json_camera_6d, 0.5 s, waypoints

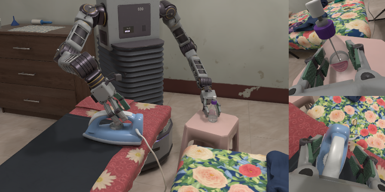R -84 69 1047, 56 77 31, -5 40 -92, 81. L 388 93 1567, 7 76 -65, -100 4 -6, 55. Camera 781, -2 -92 -39
{"right": {"position": [-0.084, 0.069, 1.047], "rotation": [0.825, -0.501, -0.261, -0.047, 0.400, -0.915], "gripper": 0.081}, "left": {"position": [0.388, 0.093, 1.567], "rotation": [0.017, -0.650, -0.760, -0.997, 0.043, -0.059], "gripper": 0.055}}

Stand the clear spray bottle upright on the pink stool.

{"right": {"position": [-0.083, 0.069, 1.047], "rotation": [0.828, -0.497, -0.260, -0.047, 0.400, -0.915], "gripper": 0.031}, "left": {"position": [0.388, 0.095, 1.568], "rotation": [0.015, -0.638, -0.770, -0.997, 0.046, -0.058], "gripper": 0.095}}
